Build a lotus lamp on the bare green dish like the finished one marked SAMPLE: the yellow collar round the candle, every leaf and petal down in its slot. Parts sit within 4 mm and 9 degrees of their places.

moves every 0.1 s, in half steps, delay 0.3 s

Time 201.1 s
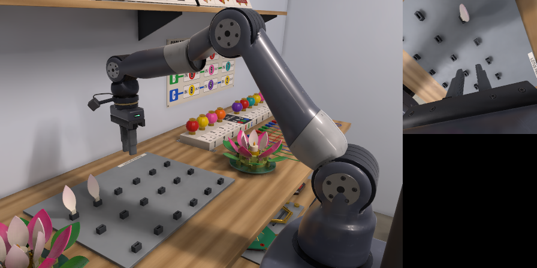C520 R449592465505600496427506569026e517510430

R462526475
R484522489500498502500
R498510498
hold
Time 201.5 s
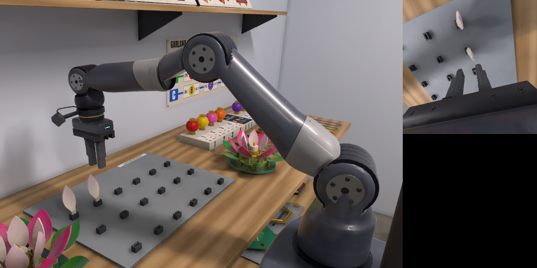C520 R432598454506600497415506553026e506522427

R502500502
hold
hold
hold
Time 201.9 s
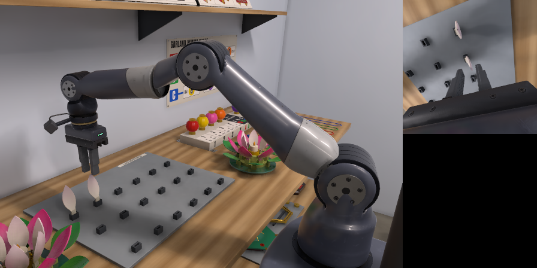C520 R431601453505600497415506553026e506522427

hold
R504496501
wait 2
R502500502
hold
R502502500
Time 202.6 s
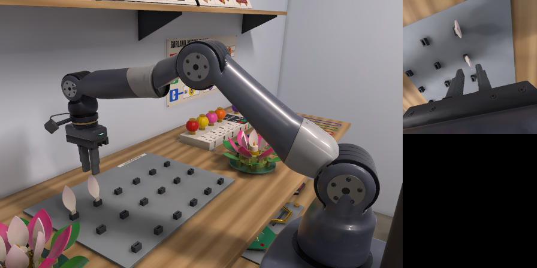C520 R431601454505600497415506553026e506522427

R503508495
R503520495
R504532497
R502536500
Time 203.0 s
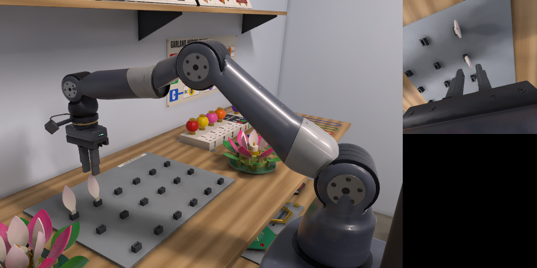C520 R432602453505600497415506553026e506522427

R502526500
R502514500500500502474
hold
hold
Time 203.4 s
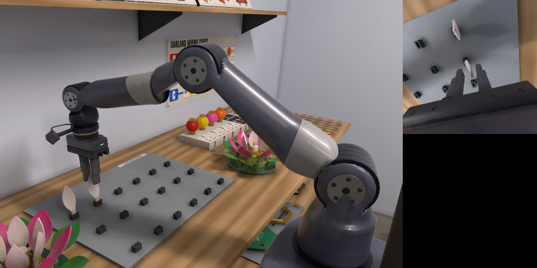C520 R431609453505600497415506553026e504524427

hold
hold
hold
R502496502
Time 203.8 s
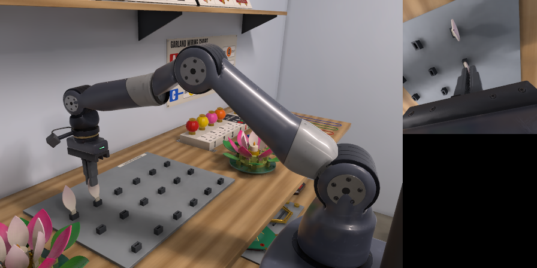C520 R432609453504600497415505553004e504524427

R502492502
R502484502
R500472502
R509464504
R525458513500504500500
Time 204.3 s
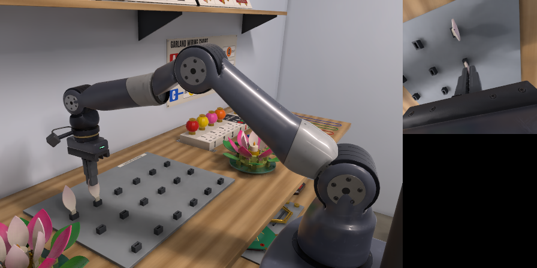C520 R432609453504600497415505553003e505523427

R548456525500512500500
R568458538500526500500
R584462543500542500500
R588466546500556498500
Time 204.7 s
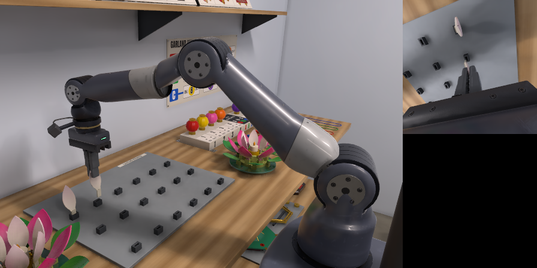C520 R435601455504600497416505555003e510517428

R586472544500564498500
R586474544500566498500
R586476544500566500500
R586478546500566500500
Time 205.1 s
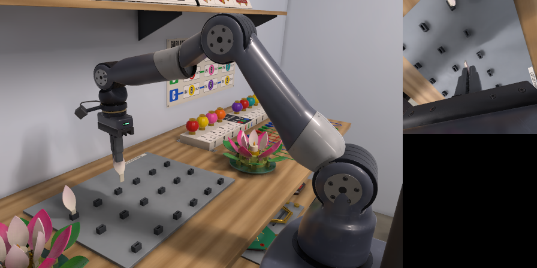C520 R452594464503600496440505580003e523505430

R586478546500566498500
R584480545500564498500
R586482546500566500500
R586484546500566500500
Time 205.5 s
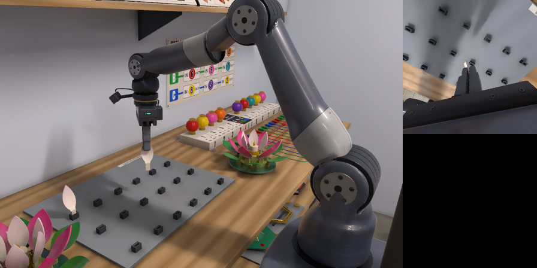C520 R471589474500600494486506599003e535497432

R586484546500566498500
R584486545500564498500
R586488546500566500500
R586488546500566500500
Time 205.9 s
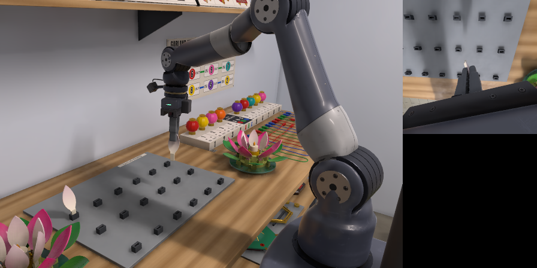C520 R489585484497600494535506594003e546492433

R586490546500566498500
R585492547500564498500
R585494549502564498500
R587494548502566498500
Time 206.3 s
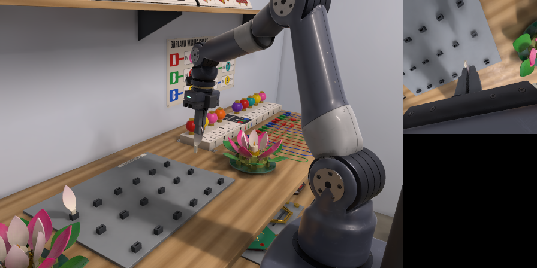C520 R508583495495600496576507565003e556489434

R586496546500566500500
R586500546500566500500
R586504546502564498500
R586506546502564498500
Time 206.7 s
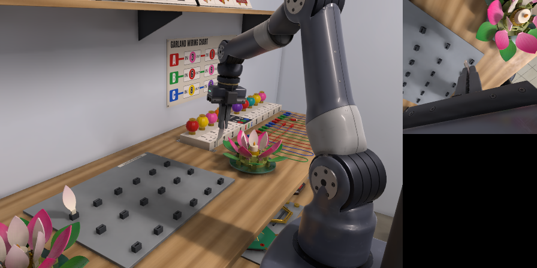C520 R526582505494600499598506521003e563489436

R589514548500564500500
R592524551500558500500
R582538545502546498500
R559552531502528498500
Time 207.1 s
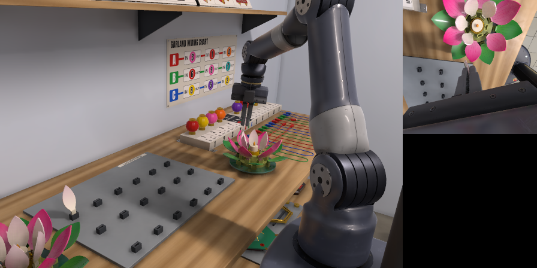C520 R545583515494600502596506473003e569490441

R534554518502512500500
R516542507
R504524499
R500510498500500500500
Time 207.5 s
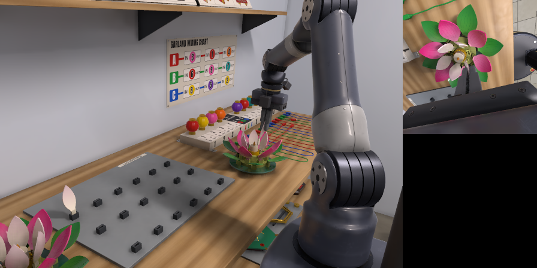C520 R561592524495600503584506446003e572494449

hold
hold
R500498498
hold
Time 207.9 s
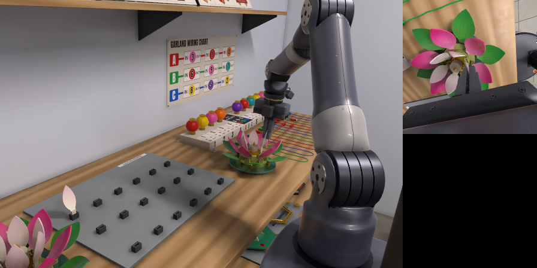C520 R562597525495600504583506445003e573495450

hold
R497500496
hold
hold
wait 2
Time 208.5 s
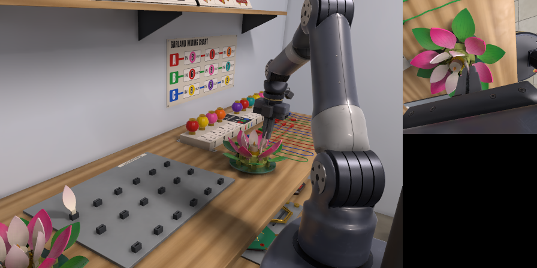C520 R561597524495600504583506445003e572495450

R502502500
R502506500498500500500
R502510498
R500510498
R500510498
R500510498
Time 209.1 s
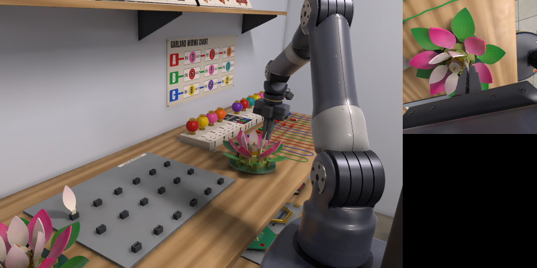C520 R562598524495600503584506445003e572496451

R500512498
R500512498
R500512498
R500508498
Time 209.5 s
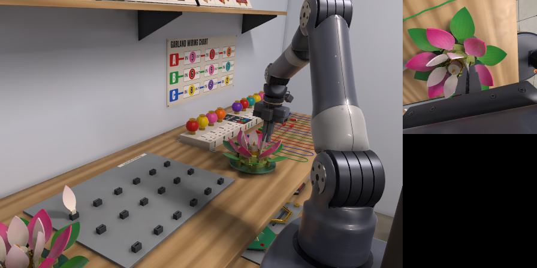C520 R562601524495600503583506445003e572496452

hold
hold
R499500496500500500519
hold
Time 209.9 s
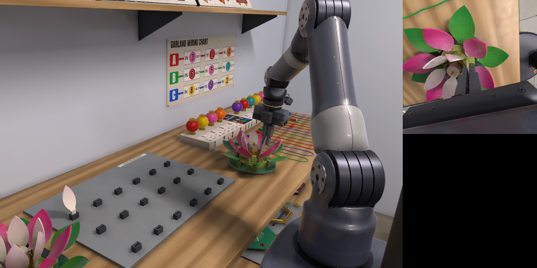C520 R562603524495600503583506445003e572497453

hold
hold
R502498500
R502486500
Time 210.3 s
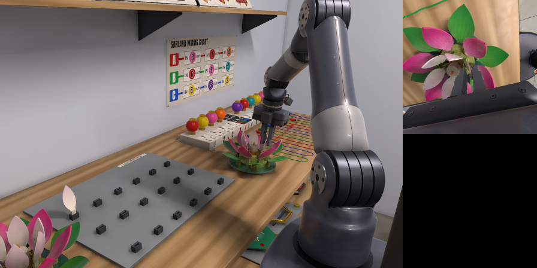C520 R561603524495600503584506445022e572497453

R500472498
R491448494500498500500
R479430488500496500500
R447438468500486500500
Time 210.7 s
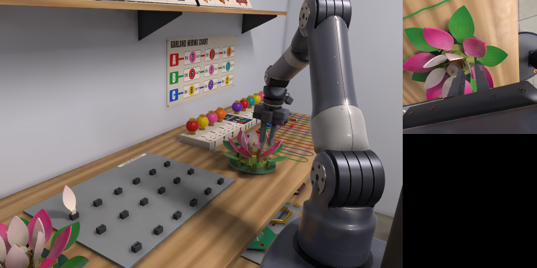C520 R562600524495600503583506445022e572496452

R416462445500472500500
R404480437500456500500
R409488440500444500500
R414492444500440500500
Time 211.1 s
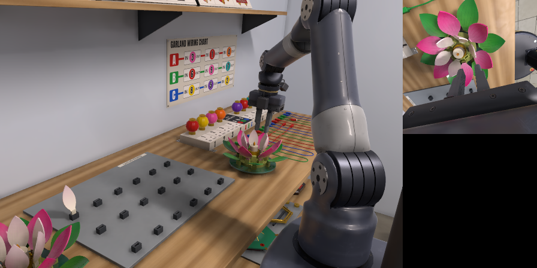C520 R551588517495600503589506455022e569491442

R416496447498440500500
R416496447498438500500
R418498445498436502504
R418498445498438502500
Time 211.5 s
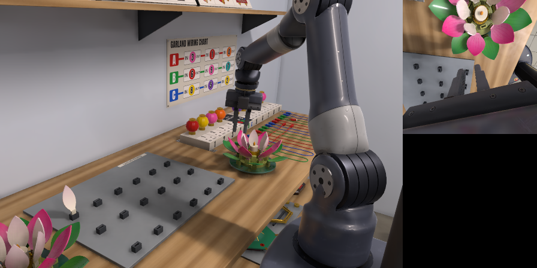C520 R529586504495600500600505502022e563488436

R418500445500440500500
R418502447500440500500
R418502447498438502500
R418502447498438502500
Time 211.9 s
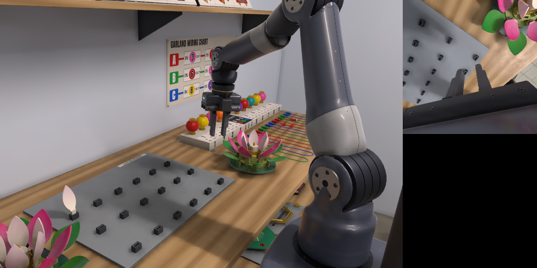C520 R513586493496600498591505542026e557488432

R418502447500438502500
R418502447500438500500
R418504447500438500500
R418504447498438502500
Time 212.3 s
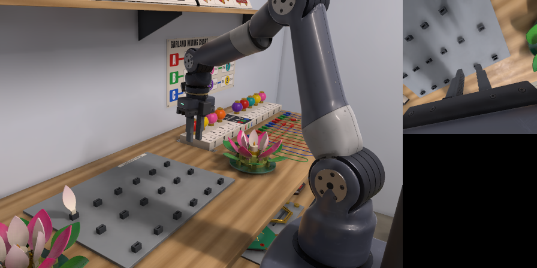C520 R495587482497600496562505579026e549490430

R419504449498440502500
R419506449500440502500
R418508447500438500500
R418508447500438500500
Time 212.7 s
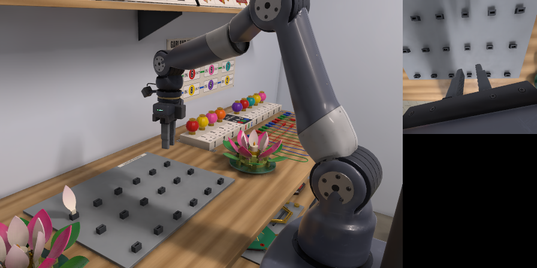C520 R477588470499600495520505598026e539493429

R421508450498440502500
R421508448498440502500
R421510448500438502500
R419512449500438502500
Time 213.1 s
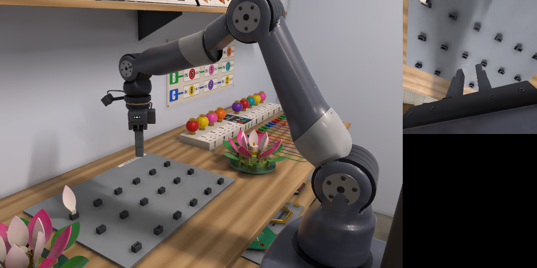C520 R459590459502600495474505596026e527500426

R419512449498440500500
R416516447498446500500
R416520445500452502500
R425524451500466502500
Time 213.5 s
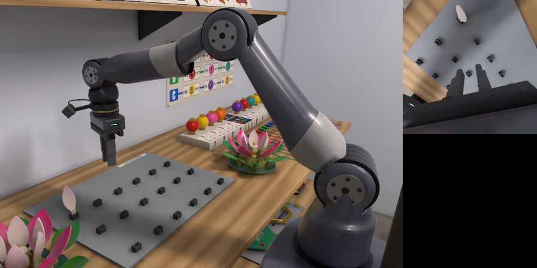C520 R441592448504600496433506574026e514509423

R437526459500478502500
R460526475
R484520489
R498510498498500502500
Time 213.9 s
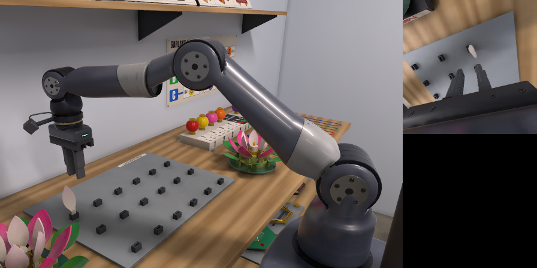C520 R424598437505600498416506553026e502524419

hold
R502498502500500500500
hold
hold
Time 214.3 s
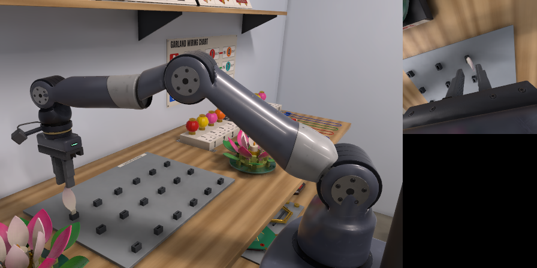C520 R421601435504600497415505552026e500527418

hold
hold
R504498501
R507498503
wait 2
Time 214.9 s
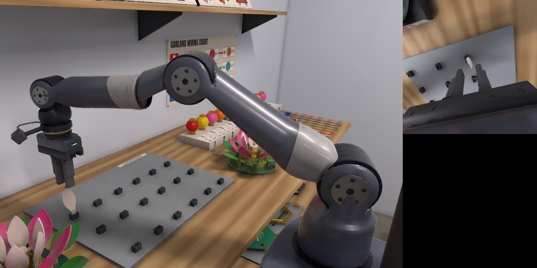C520 R421601435505600497415505552026e500527418

hold
R500506502
R499516504
R501528504
R502534502
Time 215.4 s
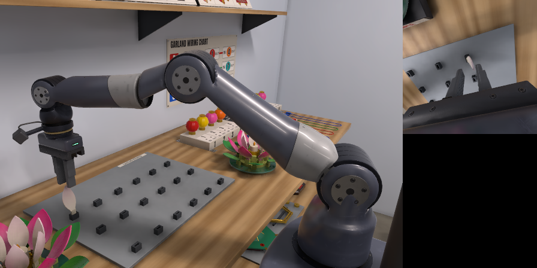C520 R422601436505600497415505552026e500527419

R502528500
R502518500500500502474
hold
R502500502
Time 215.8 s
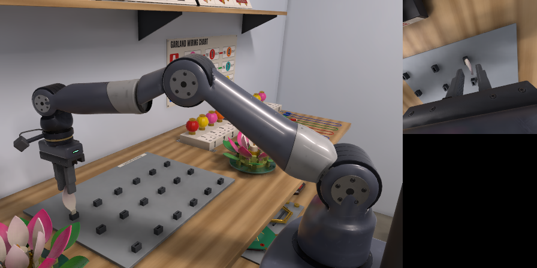C520 R421607436505600497415506552026e499530419

R502498502
hold
hold
R502498502500500500500
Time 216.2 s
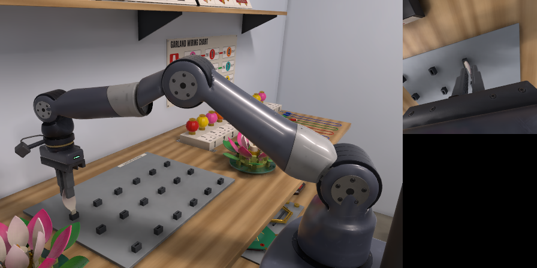C520 R421609436504600498415505552004e499530419

R502494502
R502488500
R502476500
R505468503
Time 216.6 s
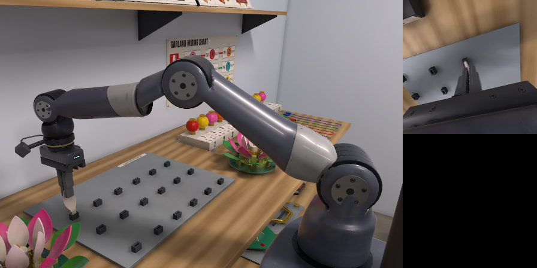C520 R421609436505600497415505552003e499530419

R516462511500504500500
R534458520500510500500
R556458534500524500500
R572462543500540500500
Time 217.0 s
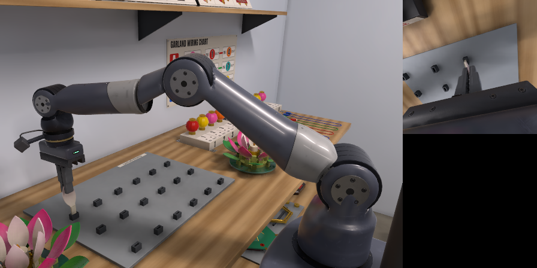C520 R422604437504600497415505553003e501527419

R576468544498554500500
R572472543500564498500
R570474543500568498500
R565478540500568498500
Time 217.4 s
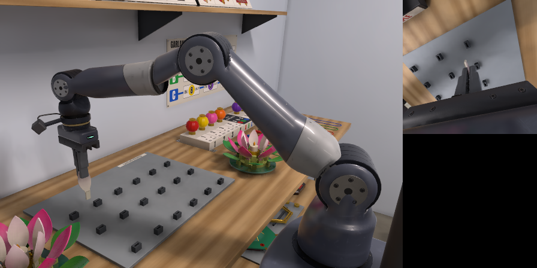C520 R434596444503600496429505570003e511513422

R567480540500568498500
R565480540500568500500
R567480542500568500500
R567482540500568500500
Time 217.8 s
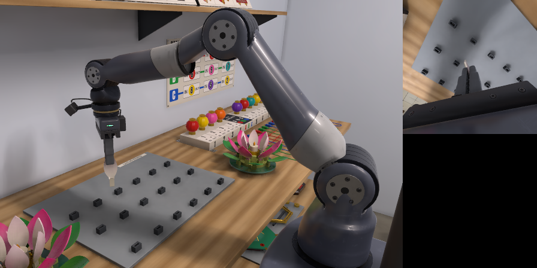C520 R448591453501600494473506596003e522503425

R567484540500568498500
R565484542500568498500
R565484542500568500500
R567484542500570500500
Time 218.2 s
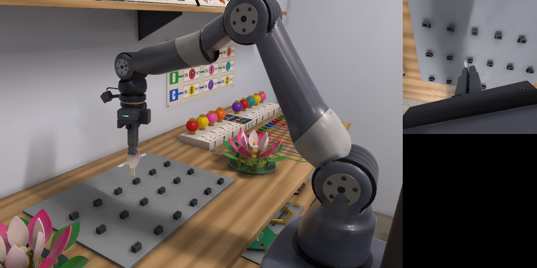C520 R462588462498600494524506597003e533496427

R567486542500570498500
R565486542500568498500
R565488540502568500500
R567488540502568500500
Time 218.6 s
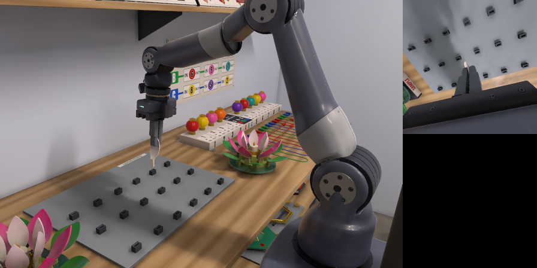C520 R477584471495600495569507572003e542492428

R567488542500568500500
R568488544500568500500
R568490544500568498500
R567490542500568498500
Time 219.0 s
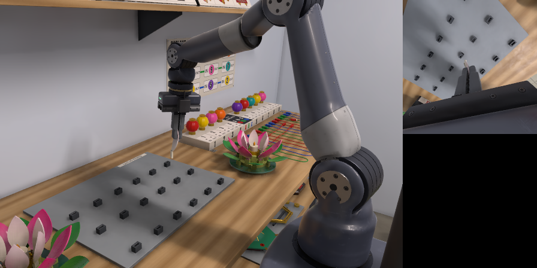C520 R491582481494600498596506529003e550489428

R567492542502568500500
R567492542502568500500
R567492542500568498500
R567494542500568498500
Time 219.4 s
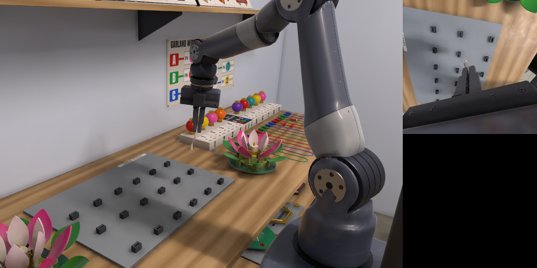C520 R505580490494600501597506477003e557487428

R565496542502568500500
R567496542502568500500
R567498542500568498500
R567500542500568498500
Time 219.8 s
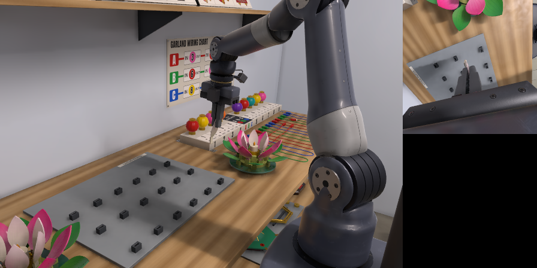C520 R520579499496600504573506432003e561486430

R572502545502566500500
R576508546502564500500
R583528549500552498500
R579546548500538498500
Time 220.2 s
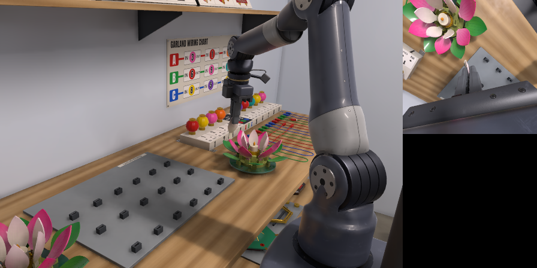C520 R535579509498600506530506405003e565487434

R551564531502520500500
R518570511502506500500
R502556498
R498534498
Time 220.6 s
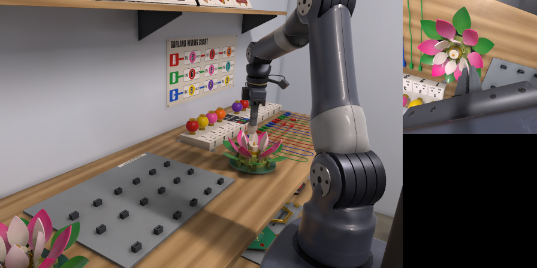C520 R551586519501600506495506400003e568491443

R500514498
hold
hold
hold
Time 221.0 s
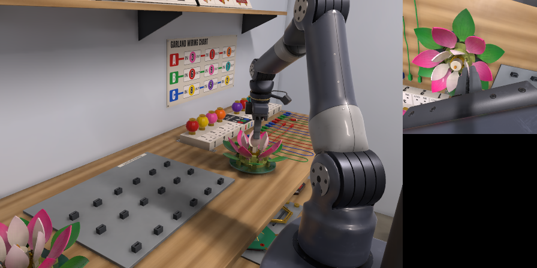C520 R552597520501600506494506400003e567493446

hold
hold
R498500498
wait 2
R500500498
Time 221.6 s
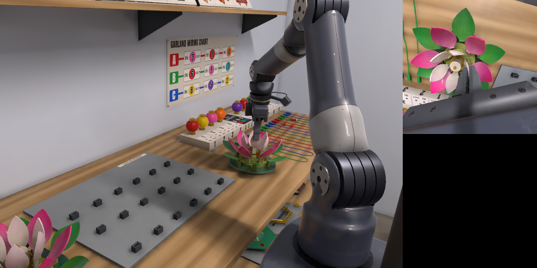C520 R552597520501600507495507400003e567493446

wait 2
R502500498500502500500
R506504497
R506506497
R504510497
R500510498
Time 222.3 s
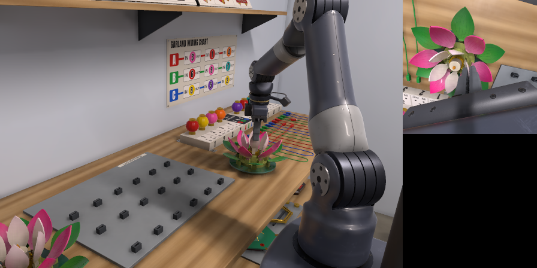C520 R552597519501600506494506400003e567493446

R500510498
R500512498
R502512498
R502510498
